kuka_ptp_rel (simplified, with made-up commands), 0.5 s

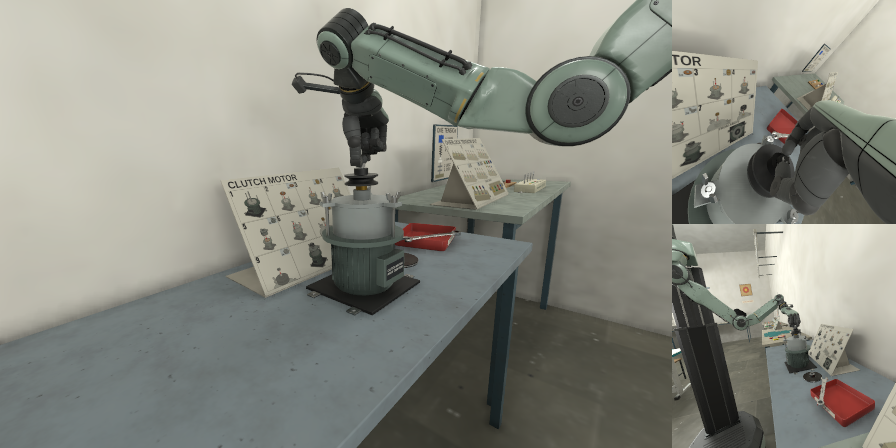R joints -89 36 82 -46 -108 68, 240 615 288, 10 0 -99, 99 3 10, 5, tips 22 38 128, 24 70 131, 8 54 76, -13 51 67. Torso joints 705. Base. Camera -434 366 337, 88 42 -24, 42 -91 -4

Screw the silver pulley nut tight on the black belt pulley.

PTP_REL {A1 7.61, A2 -10.18, A3 18.22, A4 23.98, A5 17.87, A6 -40.43}
GRIP(14.6)
SET_thumb({thumb_x 0.1, thumb_y -6.2, thumb_z 0.0})
SET_index({index_x -1.2, index_y 8.2, index_z -0.8})
SET_middle({middle_x 0.0, middle_y -0.5, middle_z 5.4})
SET_ring({ring_x 0.0, ring_y -1.1, ring_z 4.6})
